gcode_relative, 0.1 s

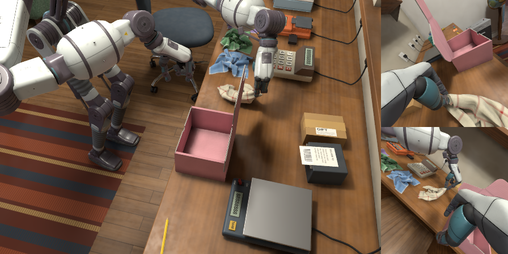R 563 -175 929, 0 -1 -100, 92 38 0, 31, tips 21 22 153, 22 93 155, 9 55 93. L 827 -42 853, 0 0 -100, -40 92 0, 0, tips 21 -47 153, 25 -66 155, 9 -56 79. Base. Camera 1004 -1024 1743, -28 60 -75, 91 42 0

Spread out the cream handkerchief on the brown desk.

T1 G91 G1 X0.0 Y0.0 Z0.0 A0.0 B0.0 C0.0 S31.0
T2 G91 G1 X8.2 Y-6.3 Z-8.2 A0.1 B-0.1 C-0.8 S0.1
